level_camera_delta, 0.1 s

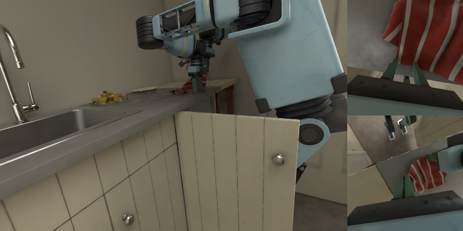R 186 44 1078, -10 98 -14, -64 -18 -75, 2. L 111 135 955, -6 100 4, 58 0 81, 40. Base. Camera 1064, -3 26 96, 99 12 0

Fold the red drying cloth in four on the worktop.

R500500500500500500499 L501502499 B500500500
